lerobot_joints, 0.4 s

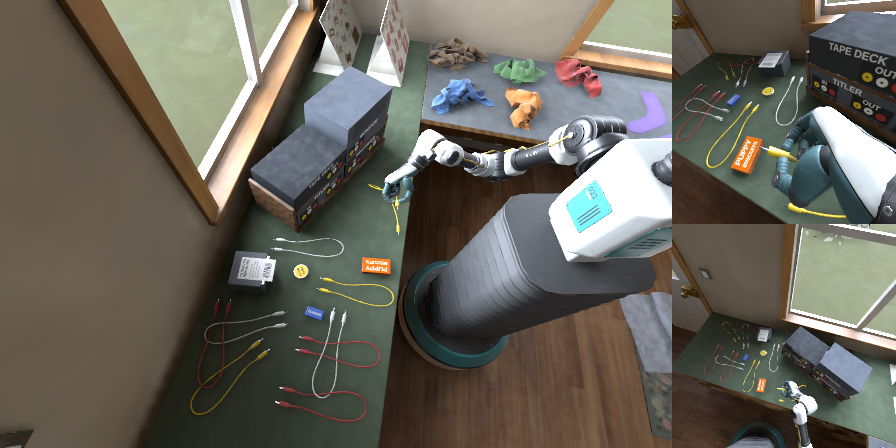R joints 6 25 123 50 -77 43, 456 -179 189, -3 70 -71, 99 -8 -12, 1, tips 18 35 106, 19 56 108, 7 45 63, -10 43 56, -22 41 51. Torso joints 366. Base. Camera 704 363 1054, -4 -48 -88, -100 3 3
{"j1.pos": 5.6, "j2.pos": 25.3, "j3.pos": 123.3, "j4.pos": 50.4, "j5.pos": -77.0, "j6.pos": 42.9, "grip.pos": 1, "thumb_x.pos": 17.7, "thumb_y.pos": 34.5, "thumb_z.pos": 106.0, "index_x.pos": 18.5, "index_y.pos": 56.0, "index_z.pos": 108.0, "middle_x.pos": 6.5, "middle_y.pos": 44.6, "middle_z.pos": 63.0, "ring_x.pos": -10.3, "ring_y.pos": 42.6, "ring_z.pos": 56.2, "little_x.pos": -21.8, "little_y.pos": 41.5, "little_z.pos": 50.6, "t1.pos": 366.3, "forward.pos": 0.0, "left.pos": 0.0, "turn_left.pos": 0.0}

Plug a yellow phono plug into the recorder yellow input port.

{"j1.pos": 15.7, "j2.pos": 32.1, "j3.pos": 131.1, "j4.pos": 61.9, "j5.pos": -87.0, "j6.pos": 62.1, "grip.pos": 0, "thumb_x.pos": 19.7, "thumb_y.pos": 44.5, "thumb_z.pos": 102.0, "index_x.pos": 20.6, "index_y.pos": 47.0, "index_z.pos": 102.8, "middle_x.pos": 6.5, "middle_y.pos": 44.6, "middle_z.pos": 63.0, "ring_x.pos": -10.6, "ring_y.pos": 42.8, "ring_z.pos": 56.1, "little_x.pos": -21.4, "little_y.pos": 41.5, "little_z.pos": 50.5, "t1.pos": 366.3, "forward.pos": 0.0, "left.pos": 0.0, "turn_left.pos": 0.0}
